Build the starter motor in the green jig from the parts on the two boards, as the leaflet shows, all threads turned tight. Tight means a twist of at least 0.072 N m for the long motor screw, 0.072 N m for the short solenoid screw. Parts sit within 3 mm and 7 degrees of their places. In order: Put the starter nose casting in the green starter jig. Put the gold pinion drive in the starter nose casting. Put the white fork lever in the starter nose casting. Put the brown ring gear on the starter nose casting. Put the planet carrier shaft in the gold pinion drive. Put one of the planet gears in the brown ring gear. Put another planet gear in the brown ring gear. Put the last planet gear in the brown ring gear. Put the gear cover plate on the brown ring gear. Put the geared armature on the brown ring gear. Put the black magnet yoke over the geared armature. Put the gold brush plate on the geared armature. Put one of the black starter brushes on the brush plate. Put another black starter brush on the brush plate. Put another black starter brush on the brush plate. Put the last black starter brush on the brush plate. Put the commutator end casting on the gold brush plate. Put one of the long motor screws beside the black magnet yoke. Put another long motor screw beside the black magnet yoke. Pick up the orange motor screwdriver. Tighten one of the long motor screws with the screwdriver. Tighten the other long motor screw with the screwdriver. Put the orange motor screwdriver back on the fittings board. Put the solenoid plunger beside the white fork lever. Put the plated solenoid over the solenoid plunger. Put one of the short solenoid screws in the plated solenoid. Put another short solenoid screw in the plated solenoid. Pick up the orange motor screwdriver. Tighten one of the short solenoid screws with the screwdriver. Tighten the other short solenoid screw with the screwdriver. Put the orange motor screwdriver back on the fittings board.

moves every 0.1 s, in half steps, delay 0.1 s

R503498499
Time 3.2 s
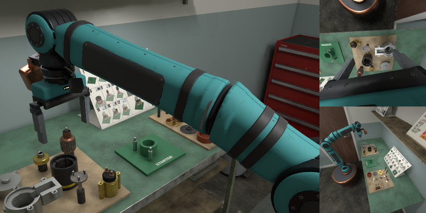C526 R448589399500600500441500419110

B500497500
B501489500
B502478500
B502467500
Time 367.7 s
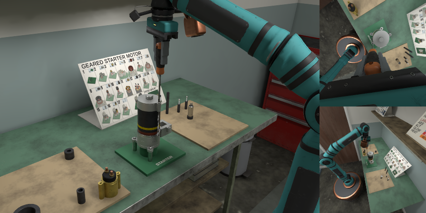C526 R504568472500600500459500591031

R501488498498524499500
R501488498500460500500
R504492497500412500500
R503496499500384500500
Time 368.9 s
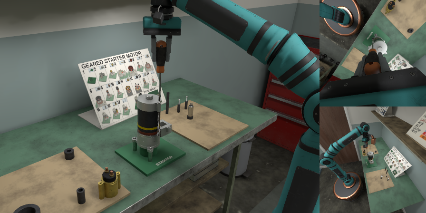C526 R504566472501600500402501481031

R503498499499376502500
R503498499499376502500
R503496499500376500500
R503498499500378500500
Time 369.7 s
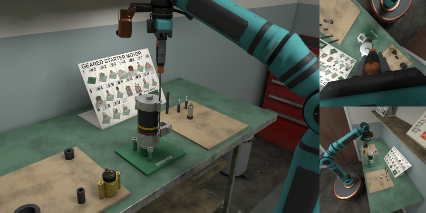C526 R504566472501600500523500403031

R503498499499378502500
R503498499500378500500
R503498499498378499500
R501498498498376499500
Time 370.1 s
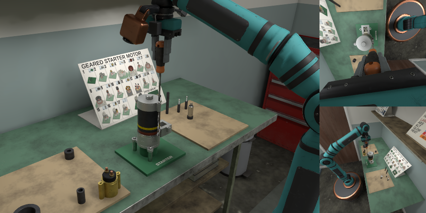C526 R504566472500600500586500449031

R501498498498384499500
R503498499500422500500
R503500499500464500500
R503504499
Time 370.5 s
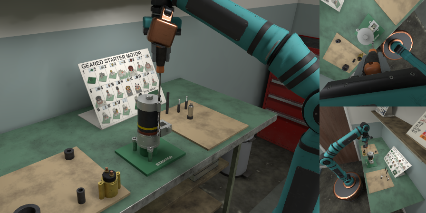C526 R504566472500600500598500518031

R501508498
hold
hold
hold
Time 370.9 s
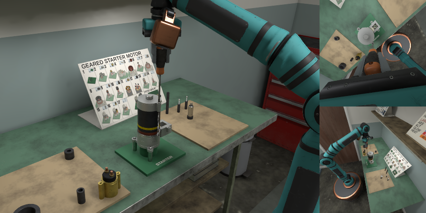C526 R504568472500600500598500522031

R503500499500544500500
R503500499501590498500
R503500499501620498500
R503500499501624498500
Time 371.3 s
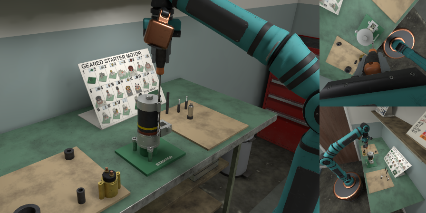C526 R504568472500600500600500497031

R504500497502624501500
R504500497502624501500
R504500497501624498500
R503500499501624498500
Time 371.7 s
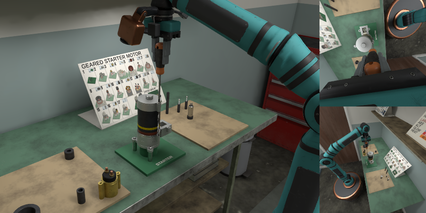C526 R504568472500600500567500425031

R503500499501624498500
R504500497501624498500
R504500497501624498500
R504500497501624498500
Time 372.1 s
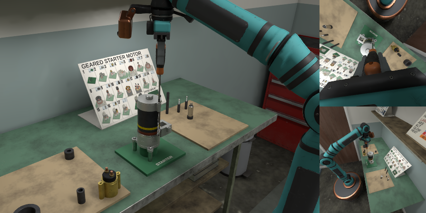C526 R504568472500600500492500400031

R504500497501624498500
R504500497501624498500
R503500499501624498500
R501500498499624497500
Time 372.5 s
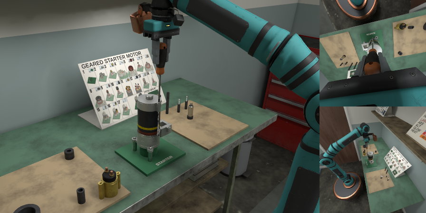C526 R504568472500600500422500437031

R501500498499624497500
R502500497501624498500
R504500497500624500500
R504500497500624500500
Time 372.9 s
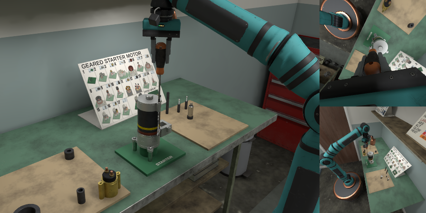C526 R504568472500600500401500513031

R503500499498624499500
R501500498499626497500
R501500498498626499500
R501500498498618499500
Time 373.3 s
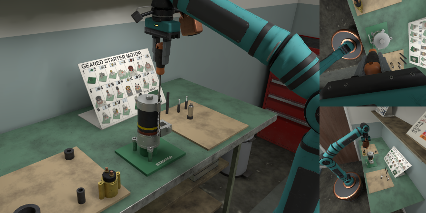C526 R504568472500600500441500581031

R503500499500580500500
hold
R503500499500510500500
hold
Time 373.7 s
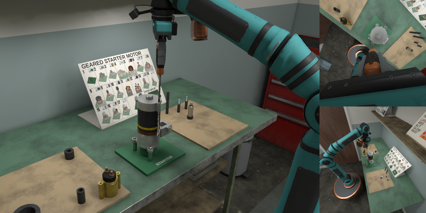C526 R504568472500600500492500600031

hold
R501492498500484500500
R501486498500468500500
R503484499500472500500
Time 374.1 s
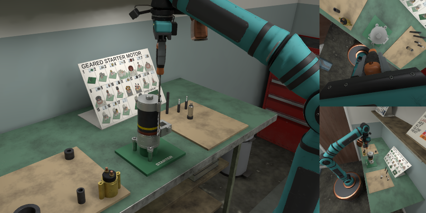C526 R504568472500600500490500600031

R504490497500486500500
hold
hold
hold
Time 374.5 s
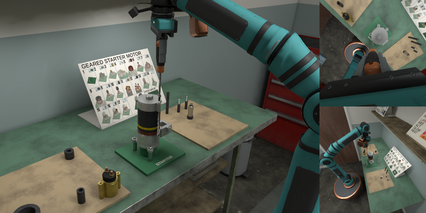C526 R504566472501600500478500597031

R501496498500488500500
R503494499500474500500
R503494499500452500500
R503494499500434500500
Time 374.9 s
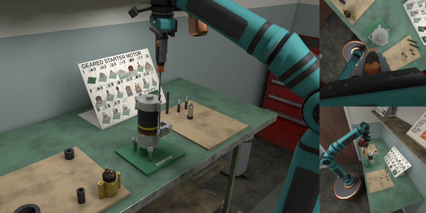C526 R504566472501600500467500595031

R501494498500418500500
R501492498500410500500
R501492498499406502500
R503492499499406502500
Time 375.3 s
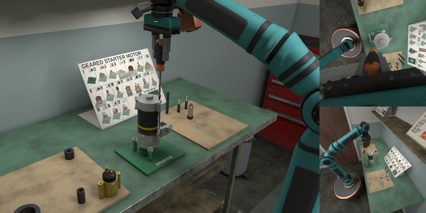C526 R504565472501600500424501565031

R503494499500406500500
R503494499502406501500
R501494498502406501500
R503492499499406502500
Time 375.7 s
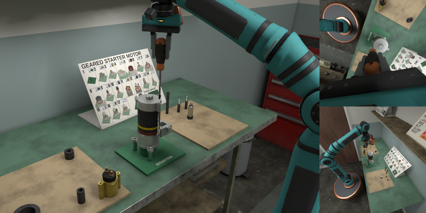C526 R504564472501600500400501508031

R503492499499406502500
R503494499499408502500
R502492497500414500500
R502490497500422500500
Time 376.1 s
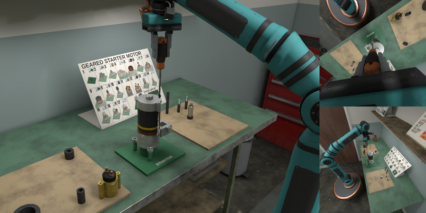C526 R504563472500600500414500450031

R501490498500440500500
R502494501499456502500
R493496508499458502500
R486498517500448500500
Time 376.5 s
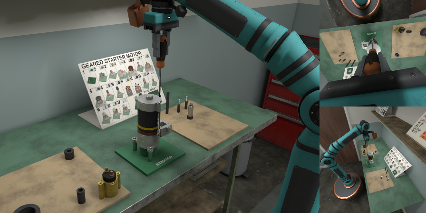C526 R504562472500600500438500421031

R481498522500430500500
R482498520500416500500
R484496516500408500500
R482496520500406500500
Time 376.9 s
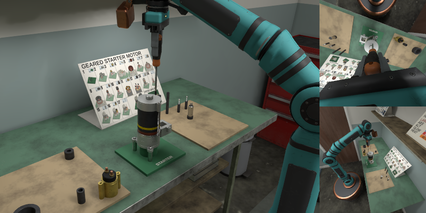C526 R500562476500600500481500402031

R478498522500406500500
R478498524499406502500
R477498526499406502500
R477498526498406499500
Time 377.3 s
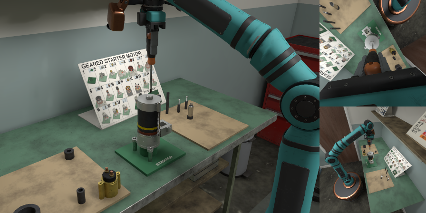C526 R496562480500600500541500409031

R479498525500406500500
R480500523500406500500
R482500520500406500500
R483502518500406500500
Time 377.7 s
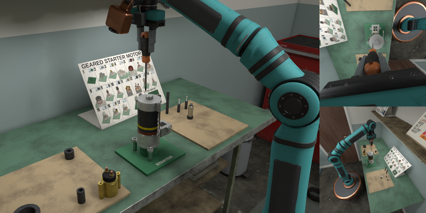C526 R492562485500600500586500450031

R482510520500410500500
R482514520500416500500
R488514514500436500500
R497510505500458500500
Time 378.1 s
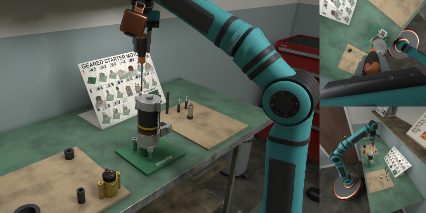C526 R488564489500600500600500505031

R502504501500478500500
hold
R501498498
hold
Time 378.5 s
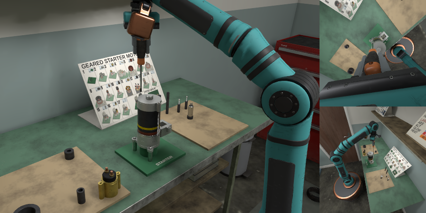C526 R487566490500600500598500519031

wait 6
R503500499500498500500
R504504497
R504508497502498501500
R502510497
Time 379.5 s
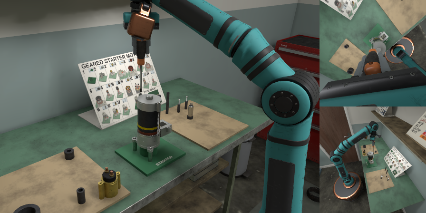C526 R488566490500600500598500519031

R501506498
hold
hold
R503502499498546499500
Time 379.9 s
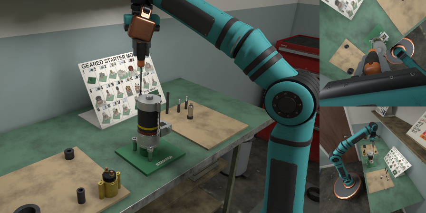C526 R488567489500600500598500520031

R503502499500592500500
R503502499500622500500
R502502497501626498500
R502502497500628500500
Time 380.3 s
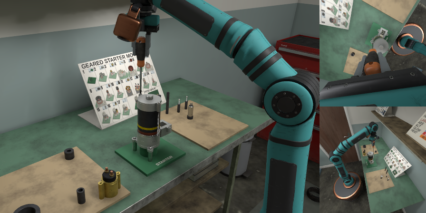C526 R487567489500600500597500474031

R502502497500628500500
R504500497500628500500
R504500497500620500500
R502500497498582499500
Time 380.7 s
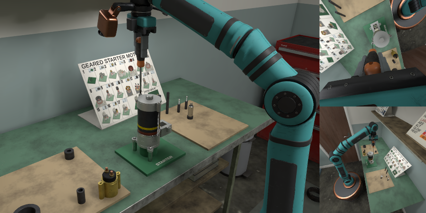C526 R487568489500600501546501411031

R502500497498540499500
hold
hold
hold
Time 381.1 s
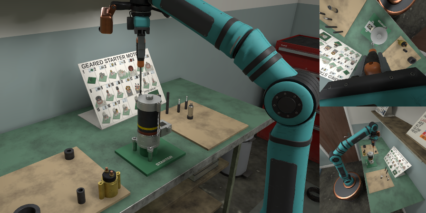C526 R487568489500600501512501401031

R504492497498484499500
R504486497498470499500
R504484497498472499500
hold
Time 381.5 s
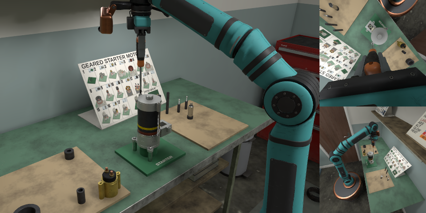C526 R487567489500600500521500402031

hold
hold
R507492504501502503500
R513488509500506504500
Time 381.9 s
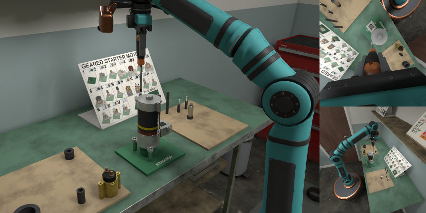C526 R487566489500600500527500404031

R531498526500514512500
R547518542500522516500
R567538557501528519500
R573552566500528521500
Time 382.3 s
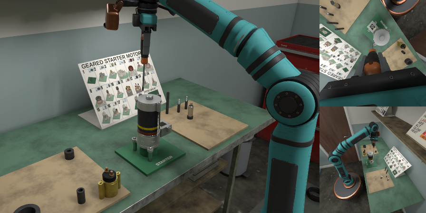C526 R492566494494600500519501402031

R578558570503528520500
R581560572503528520500
R581560572503530520500
R581560572503530520500
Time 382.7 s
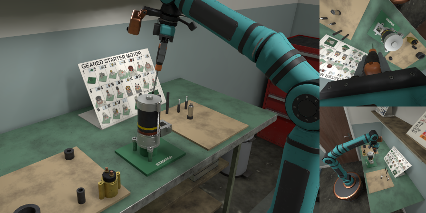C526 R506577507482598502500502400031

R581560572503530520500
R581558572503528520500
R581558572503528520500
R580558574504528518500
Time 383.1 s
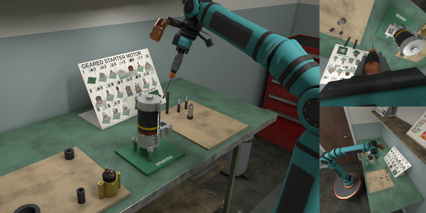C526 R520589521469595507481501402031

R582560575506528517500
R582560575511528517500
R582560575514528517500
R584558576514528517500
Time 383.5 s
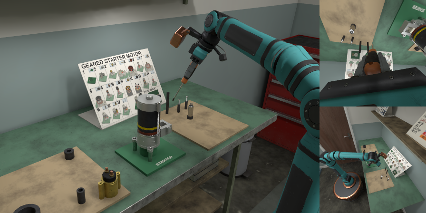C526 R535600535460590516464500407031

R584558576512528516500
R584558576512526516500
R584558576514526517500
R584558576514528517500
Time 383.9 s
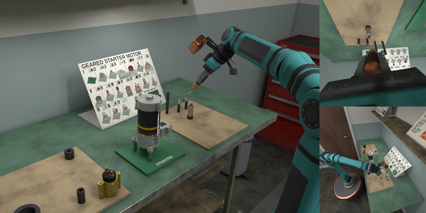C526 R550611549454583530448502415031

R583558573514528517500
R579558571512528516500
R564554558510524515500
R547550542508518511500
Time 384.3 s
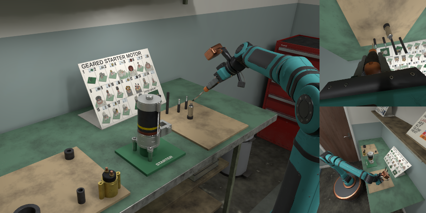C526 R566623564451575545433501425031

R525542521506510506500
R511532509
R503518499
hold
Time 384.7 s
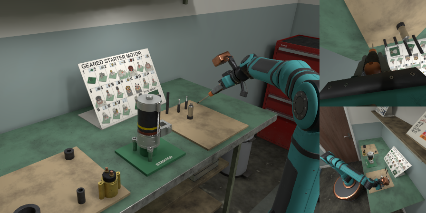C526 R572631570451571551427500431031

hold
R499498497
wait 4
R500496496
hold
hold
R499496497
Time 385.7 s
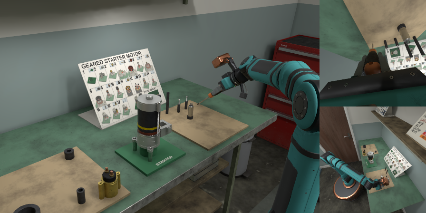C526 R572632569452571551427500431031

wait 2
R504510493500500500508
R509524489
R514532483
R518530480
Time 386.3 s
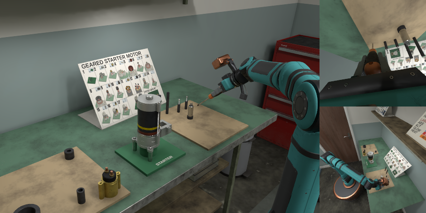C526 R572635569452571551427500431032

R519534478
R519538478
R519544478
R518546480
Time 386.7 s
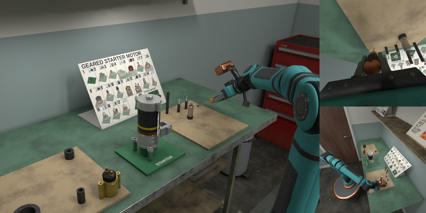C526 R575641565451570552427500431032

R515546481
R511544483
R509544487
R509538489
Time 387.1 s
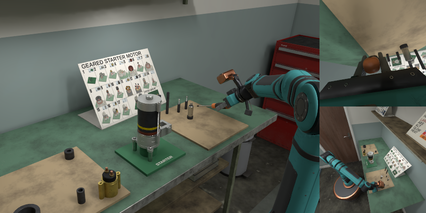C526 R578650562451570552427500431032

R507532492
R504524493
hold
hold
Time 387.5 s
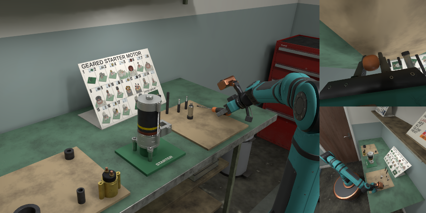C526 R579657561451570552427500431032

R501498498498500499500
hold
hold
R501498498500500500518
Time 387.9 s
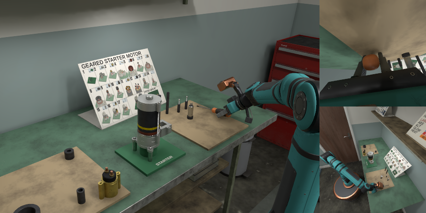C526 R580658561451571551427500431032

hold
hold
hold
hold
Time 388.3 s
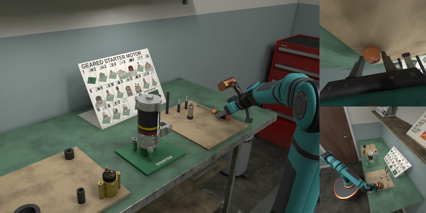C526 R580658561451571551427500431050

hold
R499486497
R499470497
R497440496
R493418496499502497500
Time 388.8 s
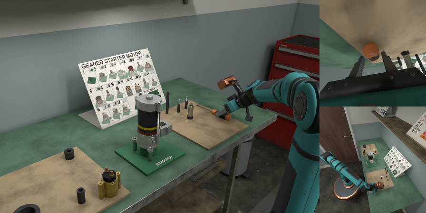C526 R579655561451571551428500431050

R475410495490508490500
R452422492474514481500
R426444489463518472500
R412464486455522466500
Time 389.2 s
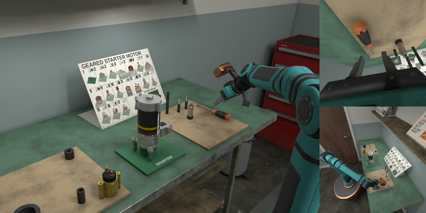C526 R573640560460580546424499435050

R404476483450526463500
R402478482445530463500
R403478481441530465500
R409480479442528468500
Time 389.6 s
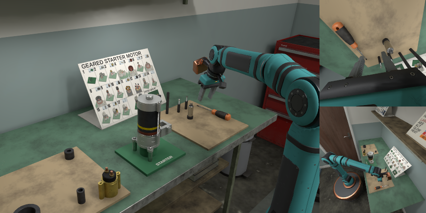C526 R556636558487597521413499450050

R427482480452522476500
R449486485466516483500
R474490490482508492500
hold
